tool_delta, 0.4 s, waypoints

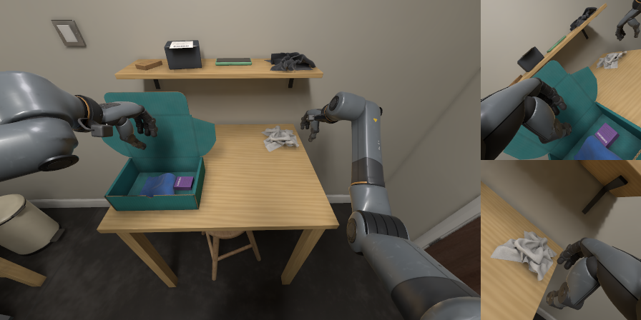R 277 410 625, -1 99 15, -8 -15 99, 57, tips 17 10 123, 27 83 125, 6 83 125, -16 83 121. L -247 273 388, 7 96 26, -25 27 -93, 26, tips 17 -26 124, 25 -68 125, 6 -68 125, -15 -68 121. Base. Head 0 42. Camera 1300, 0 67 74, 100 0 0

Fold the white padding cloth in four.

R511516543505500506489t500507500i500495500m500496500r500494500 L500500500500500500501t500500500i500500500m500500500r500500500 B500500500 E499500
